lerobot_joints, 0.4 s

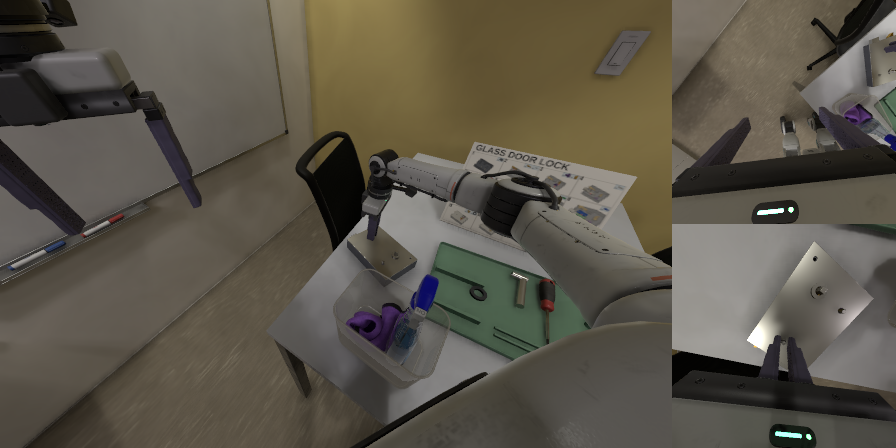R joints 71 38 -78 55 -102 81 158, 584 -349 58, 0 1 -100, -63 78 0, 13. L joints 128 25 -105 83 -57 97 -125, 465 121 407, 0 0 -100, 0 -100 0, 128. Torso joints 372. Base. Head -23 43. Camera 146 -32 596, 67 -29 -68, -39 -92 0
{"right_j1.pos": 70.9, "right_j2.pos": 37.8, "right_j3.pos": -78.1, "right_j4.pos": 54.9, "right_j5.pos": -102.0, "right_j6.pos": 81.2, "right_j7.pos": 157.7, "right_grip.pos": 10, "left_j1.pos": 127.7, "left_j2.pos": 25.1, "left_j3.pos": -104.7, "left_j4.pos": 82.7, "left_j5.pos": -56.8, "left_j6.pos": 96.8, "left_j7.pos": -124.8, "left_grip.pos": 100, "t1.pos": 371.6, "forward.pos": 0.0, "left.pos": 0.0, "turn_left.pos": 0.0, "pan.pos": -23.0, "tilt.pos": 43.0}

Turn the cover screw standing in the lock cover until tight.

{"right_j1.pos": 71.5, "right_j2.pos": 37.6, "right_j3.pos": -79.2, "right_j4.pos": 54.4, "right_j5.pos": -101.2, "right_j6.pos": 81.0, "right_j7.pos": 128.5, "right_grip.pos": 10, "left_j1.pos": 127.7, "left_j2.pos": 25.1, "left_j3.pos": -104.7, "left_j4.pos": 82.7, "left_j5.pos": -56.8, "left_j6.pos": 96.8, "left_j7.pos": -124.8, "left_grip.pos": 100, "t1.pos": 371.6, "forward.pos": 0.0, "left.pos": 0.0, "turn_left.pos": 0.0, "pan.pos": -22.9, "tilt.pos": 43.0}
